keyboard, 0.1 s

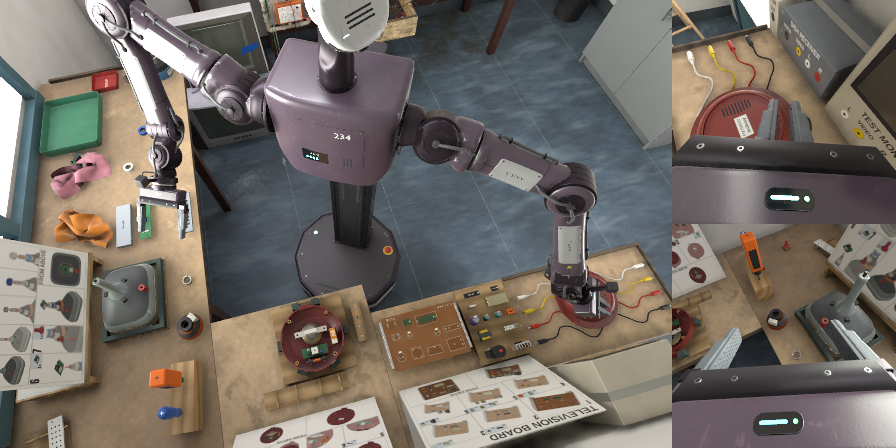R -521 950 426, -15 57 -80, -98 0 19, 110. L 757 1148 240, 79 57 -22, -27 0 -96, 14. Base. Camera 1255, -3 91 42, 100 3 0

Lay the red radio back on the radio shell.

L> a1 f3
